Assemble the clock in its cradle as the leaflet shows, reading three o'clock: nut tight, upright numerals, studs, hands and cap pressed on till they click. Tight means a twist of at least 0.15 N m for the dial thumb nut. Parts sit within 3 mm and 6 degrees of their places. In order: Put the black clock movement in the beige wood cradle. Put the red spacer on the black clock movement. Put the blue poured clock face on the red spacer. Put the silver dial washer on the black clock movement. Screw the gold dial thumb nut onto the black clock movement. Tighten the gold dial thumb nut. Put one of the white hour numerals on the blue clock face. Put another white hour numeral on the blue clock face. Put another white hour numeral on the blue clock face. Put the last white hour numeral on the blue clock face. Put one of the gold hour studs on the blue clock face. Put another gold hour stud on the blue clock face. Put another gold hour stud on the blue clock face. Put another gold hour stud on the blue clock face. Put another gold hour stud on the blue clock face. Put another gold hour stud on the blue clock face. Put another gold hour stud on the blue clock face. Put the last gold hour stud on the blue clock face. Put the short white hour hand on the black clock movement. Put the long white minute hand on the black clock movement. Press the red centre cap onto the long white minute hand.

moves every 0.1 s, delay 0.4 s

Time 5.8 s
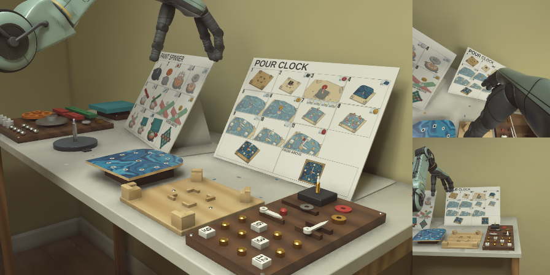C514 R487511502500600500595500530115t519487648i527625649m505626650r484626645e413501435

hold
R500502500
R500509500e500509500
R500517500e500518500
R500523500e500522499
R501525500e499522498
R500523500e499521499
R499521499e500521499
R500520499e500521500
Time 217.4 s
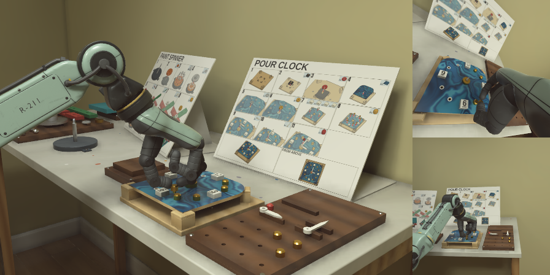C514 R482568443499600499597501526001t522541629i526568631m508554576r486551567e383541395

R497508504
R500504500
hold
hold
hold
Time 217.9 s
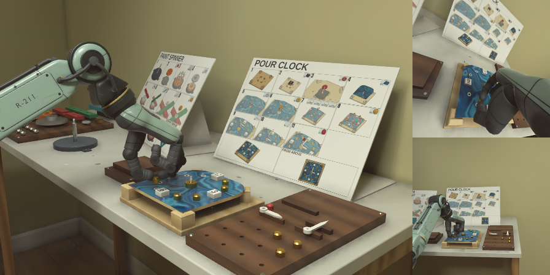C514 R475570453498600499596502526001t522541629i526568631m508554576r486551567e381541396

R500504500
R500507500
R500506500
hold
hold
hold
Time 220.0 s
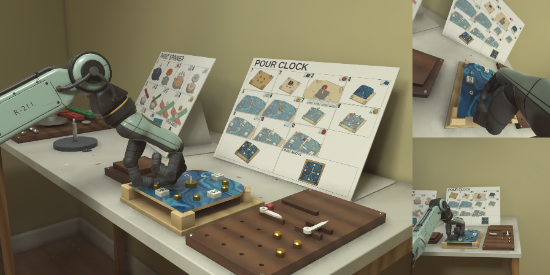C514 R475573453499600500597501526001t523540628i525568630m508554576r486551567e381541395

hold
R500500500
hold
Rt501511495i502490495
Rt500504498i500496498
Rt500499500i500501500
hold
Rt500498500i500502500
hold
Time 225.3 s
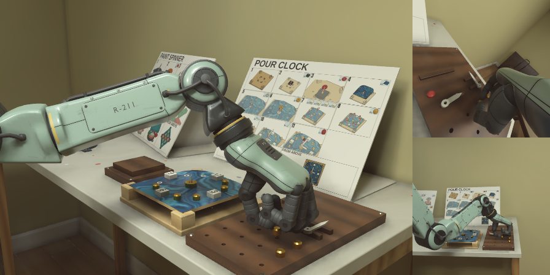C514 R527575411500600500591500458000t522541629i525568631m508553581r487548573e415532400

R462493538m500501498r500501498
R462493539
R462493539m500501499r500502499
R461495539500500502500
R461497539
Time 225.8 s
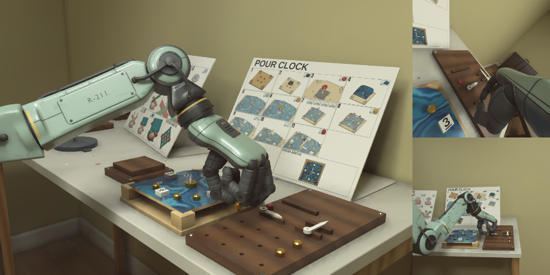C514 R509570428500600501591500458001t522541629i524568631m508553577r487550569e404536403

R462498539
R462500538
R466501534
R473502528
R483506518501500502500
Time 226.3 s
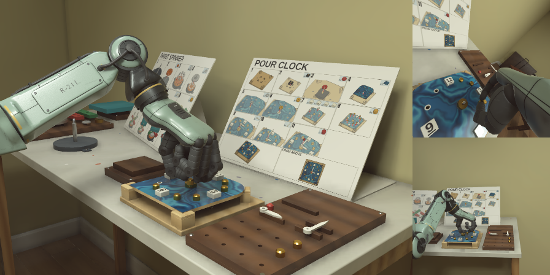C514 R488568450500600500591500458001t523541629i524568631m508554576r487552568e395537408

R493510507
R498508501
hold
hold
hold
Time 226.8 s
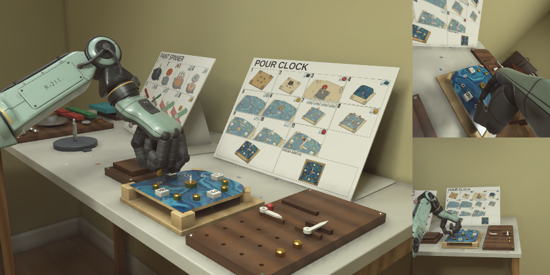C514 R476570462498600501591502458001t523541629i524568631m508554576r487552568e391538410

R501503501
R501506501
R501505500
hold
hold
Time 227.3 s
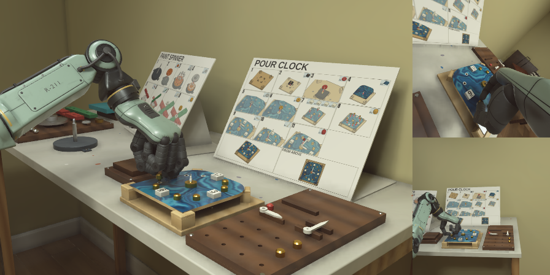C514 R476571462498600501591502458001t523541629i524568631m508554576r487552568e391538410

R500502501
R500501501
R501501500
hold
R500501499
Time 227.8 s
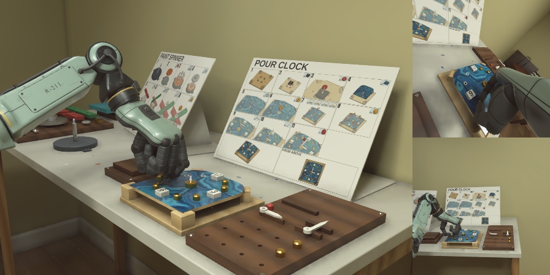C514 R476572462498600501591502458001t522541629i524568631m508554576r487552568e391538410

R500501498
hold
R499501499
hold
R498501500
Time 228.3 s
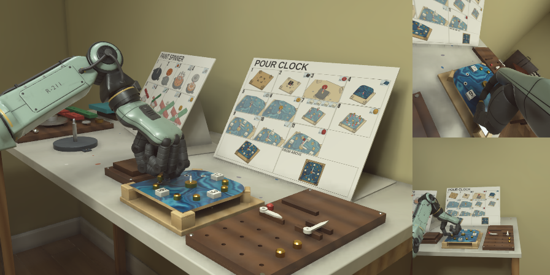C514 R476572462498600501591502458001t523541629i524568631m508554576r487552568e392538410

hold
R499501501
R500500502
R501500502
hold
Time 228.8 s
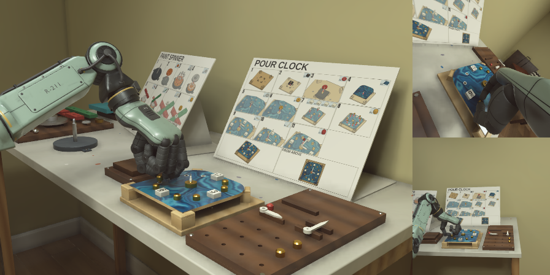C514 R475572462498600501591502458001t523541629i524568631m508554576r487552568e391538410

R501501501
hold
R500502499
hold
R500502499
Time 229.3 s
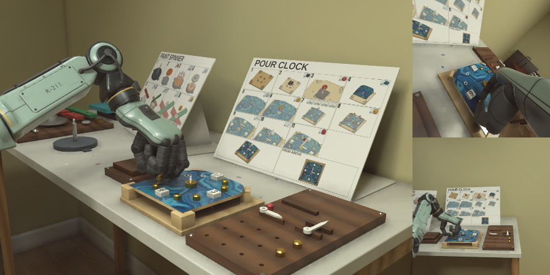C514 R476572463498600501591502458001t522541629i524568631m508554576r487552568e392538410

hold
hold
hold
R500501500t500512494i502489494
Rt501513493i503488493
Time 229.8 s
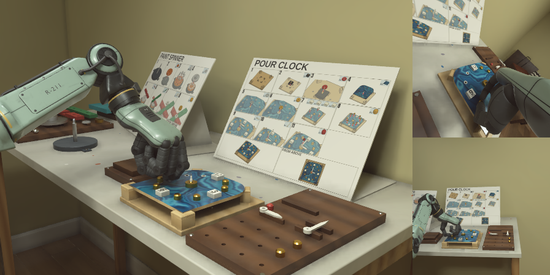C514 R476573462498600501591502458001t522541629i524568631m508554576r487552568e391538410

R500503500t501514493
R500505500i502487493
R500507500
R500509500
R499511500
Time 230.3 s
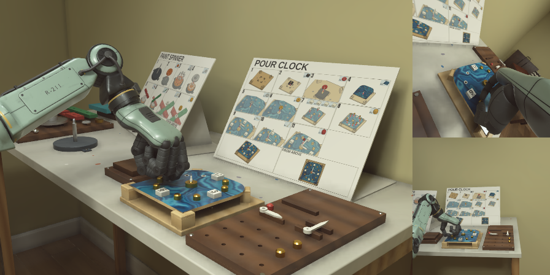C514 R476573462498600501591502458001t521541629i527568631m508554576r487552568e391538410

R499511500
hold
R499509500
R499506500
R499503500
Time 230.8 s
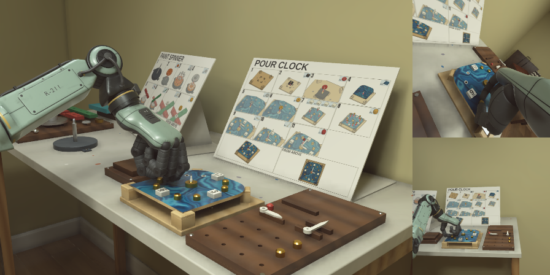C514 R476573462499600502591502458001t520541628i524568630m508554576r487552568e391538410

R499501500
R499499500
hold
R500499500
hold
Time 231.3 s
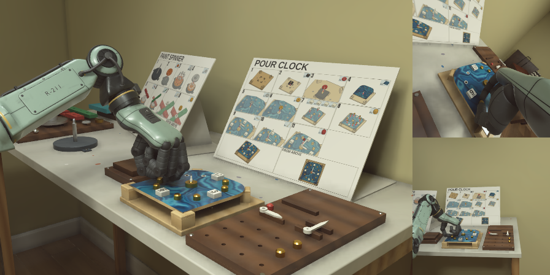C514 R476573462498600501591502458001t520541629i524568631m508554576r487552568e391538410

hold
Rt501507497i501493497
Rt500500499i500499500
Rt500499500i500501500
hold
Rt500498500i500502500
Rt501497500i500505500m500499505r500498504
Rt501496500i499506499m500499507r500499506
Rt501498500m500500507r500499506
Rt501500500m500500507r500499506
Rm500499506r500498505
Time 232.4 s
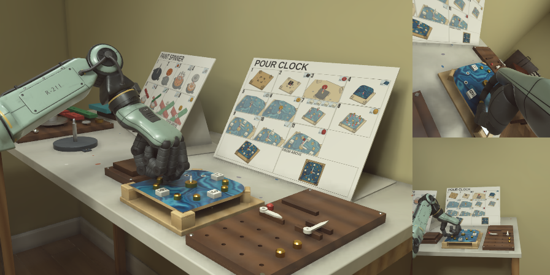C514 R476573462498600501591502458003t520539629i524570631m508554576r487552568e391538410

R500496499m500499505r500498505
R501490498
R506488492
R515492481
R523498470
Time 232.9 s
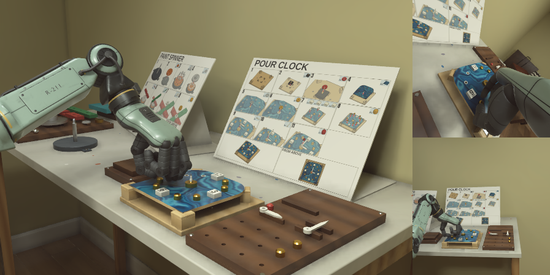C514 R476573462498600501591502458007t522537629i524575630m508552588r487549578e391538410

R529501462
R532502458500500499500
R533502457
R533503458499500499500
R533503458
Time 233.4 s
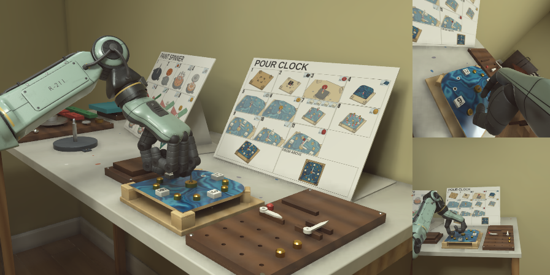C514 R483569452498600501591503458007t522538629i524575630m508552589r487548580e394538407

R533503457499500498500
R533503457
R533503458
R533503458
R533504458
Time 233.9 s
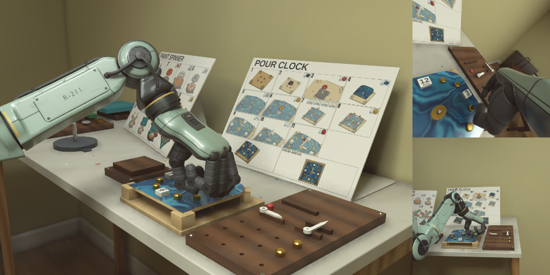C514 R502571429498600501591502458007t522538629i524575630m508552589r487548580e400537401

R532503459
R527504465
R520506474
R512508485
R504511495
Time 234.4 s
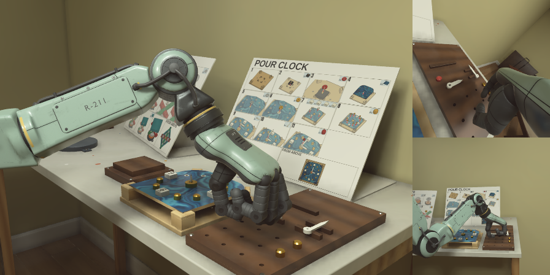C514 R520573405499600501591502458007t522538629i524575630m508552589r487548580e410534396

R501510501
hold
R500501500500500499500
hold
hold
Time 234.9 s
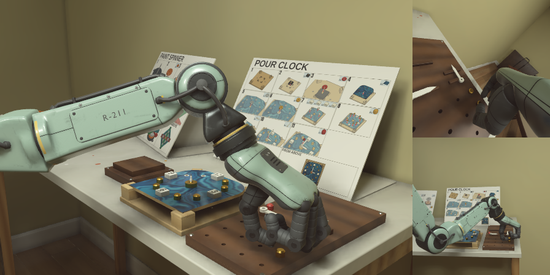C514 R527577396499600500591501458007t522538629i524575630m508552589r487548580e414533394

Rt500503500i500497500
Rt500504500i500495500
Rt500504500i501495500
Rt500503500i501495500
Rt500498500i501495500
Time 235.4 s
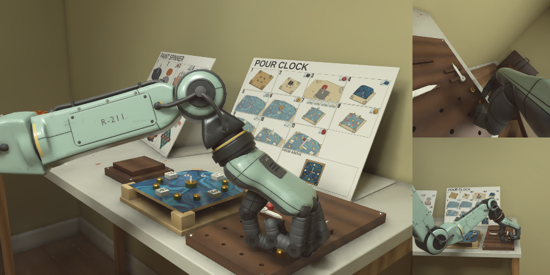C514 R527578396500600500591500458007t522538629i524575630m508552589r487548580e413533394

Ri500495500
Rt500501499i500499499
Rt501505498i501497498m500500497r500501497
Rt501508497i501495496m500500496r500500496
hold
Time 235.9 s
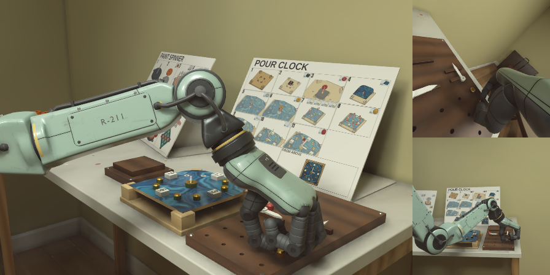C514 R527578396500600500591500458001t522540629i525568631m508552589r487548580e413533394

R500497500t501508497i501493496m500500496r500500497
R500493500i501494497m500500496r500500497
R498490505t500505498i501496498m500500496r500500497
R493490515t500504498m500500496r500501497
R487491527r500501497
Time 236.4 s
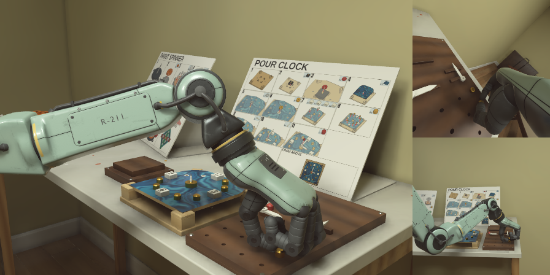C514 R527578396500600500591500458000t522541629i524568631m508552585r487548576e413533394

R481493538m500501498
R478494546r500501498
R477493548500500501500t500505498m500501499
R476493548t501506497i501495497m500501498r500501498
R476494549t501507497i501494497r500501498
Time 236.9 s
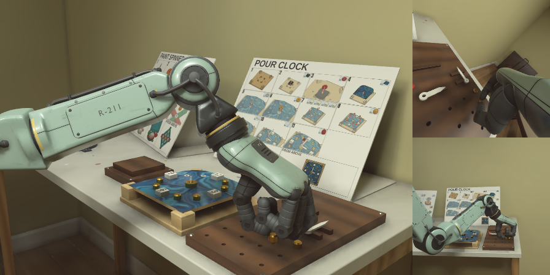C514 R523573404500600500591500458000t522541629i525568631m508552579r487549571e410534398

R476494549i501493497m500500498
R476494549t500508496i501492496r500501499
R477495549
R477497549501500502500
R477498549
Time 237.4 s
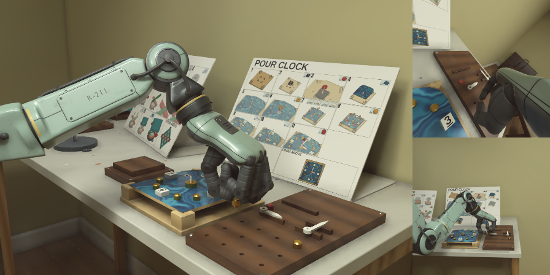C514 R510569431500600500591500458001t522541629i525568631m508554577r487551568e405535406

R476500550
R478501546
R480502540
R486504528
R493508515
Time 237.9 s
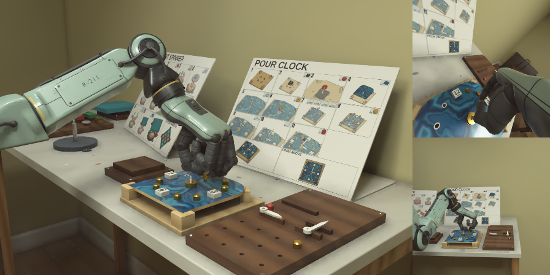C514 R497567458499600500591501458001t522541629i524568631m508554576r487552568e404533416

R498509505
Rt501507497i501493496
Rt501505498i501496498
Rt501504498m500500501r500500501
Rt500504498m500500502
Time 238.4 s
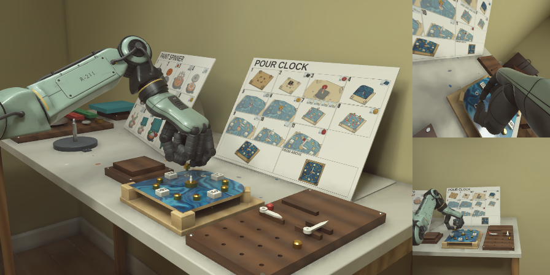C514 R489570474499600500591501458001t522541629i524568631m508554576r487552568e403532422

R500501499r500499502
R499503499
R499505499
R500505500
R500504500
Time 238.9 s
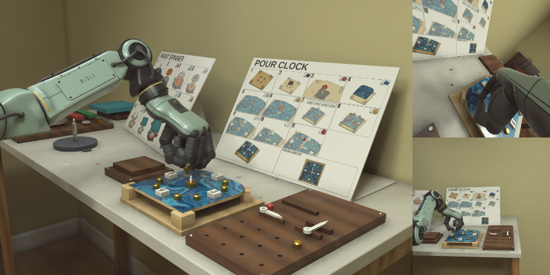C514 R489571474498600501591502458001t522541629i525568631m508554577r487552568e403532421

hold
hold
hold
R500501500t501506497i501495497
R500502500i501494497m500500499r500501499
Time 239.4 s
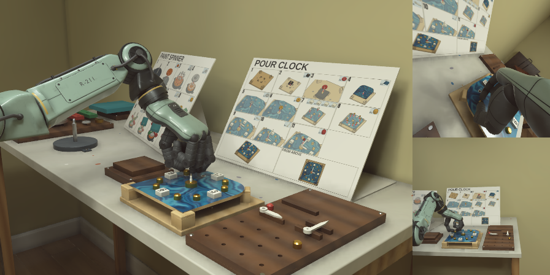C514 R489573473498600501591502458001t522541629i525568631m508554578r487551570e402532421

R500503500
R500505500t501508497i501493497r500501498
R500507500t501509496i501492496m500500499
R500509500t501511495i501491495
R500511500t501512495i502490495
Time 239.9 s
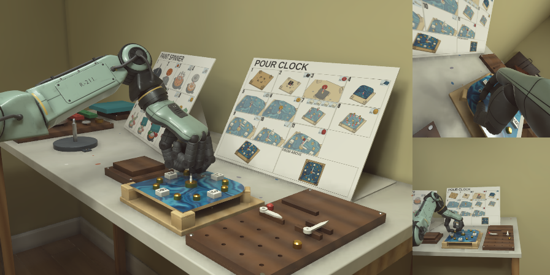C514 R489573473498600501591502458001t522541629i525568631m508554577r487551569e402532421

R500512500t501513494i502488494
Rt502514494
R499509500
R499506500
R499503500
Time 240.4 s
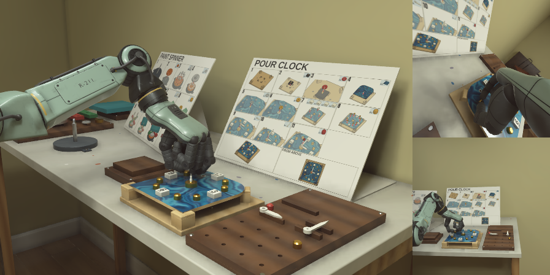C514 R489574473499600501591501458001t522540628i525568630m508554576r487552567e402532421

R499501500
R499499500
hold
Rt501512495i502489494m500500499
Rt501508497i501492496
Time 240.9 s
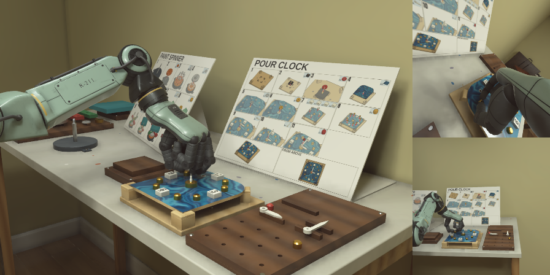C514 R489573473499600501591502458001t522541628i524568631m508554576r487552567e402532421

Rt501506497i501494497
Rt501505498i501495498
Rt500502499i500498499
Rt500499500i500501500
hold
Rt500498500i500501500
Rt500497500i499504500m500499504r500499503
Rt500496500i499506500m500498508r500497507
Rt500498500m500499510r500497508
Rm499500507r500498507
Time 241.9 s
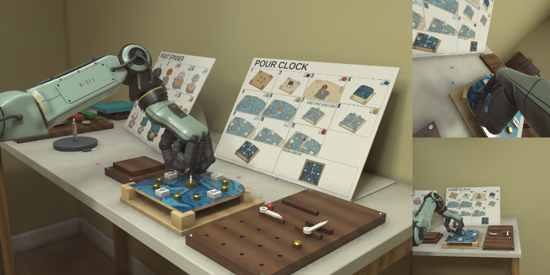C514 R489573473498600501591502458002t522540629i524569631m508554575r487552567e402532421

Rm499501506r500500505
R501499500i500500499m500500503r500500503
R501493498m500500503r500500502
R503488495
R509490485
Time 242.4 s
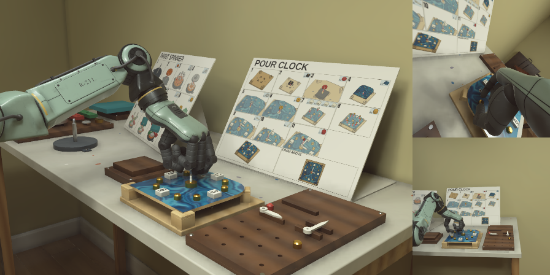C514 R489573473498600501591502458007t522537629i523575631m508552587r487548578e402532421

R517494474
R524497463
R528497457
R529499455
R529501454
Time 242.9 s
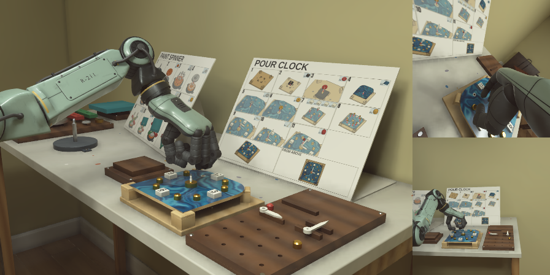C514 R493569467498600501591502458007t522537629i524575630m508552589r487548579e404532419

R529503454
R528505455499500498500
R528505455
R529505454
R529504454
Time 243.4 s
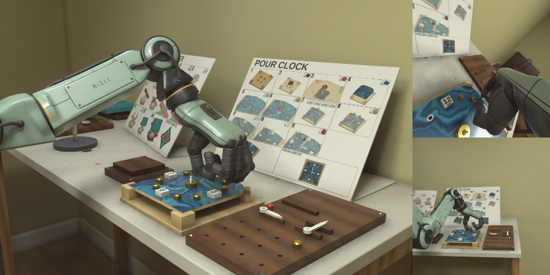C514 R509569442498600501591503458007t522537629i524575630m508552589r487548579e408533410

R529505455
R528505456
R526505459
R521505468
R514507478
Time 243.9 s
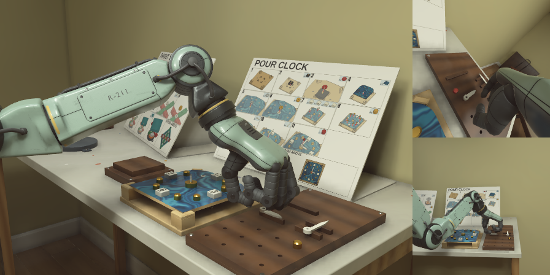C514 R525572417499600500591501458007t522537629i524575630m508552589r487548579e415531402

R507510489
R502512497
R500508501
hold
R499500501500500499500
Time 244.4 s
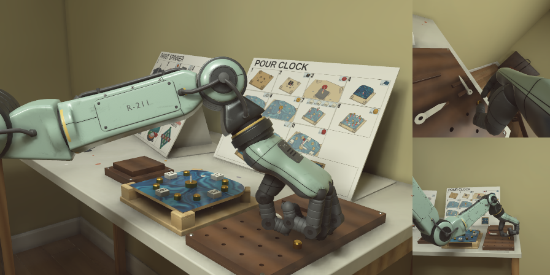C514 R534576402499600500591501458007t522537629i524575630m508552589r487548579e421529397

hold
R500500500t500501499i500498500
Rt501505499i501495500
hold
Rt500503500i500495500
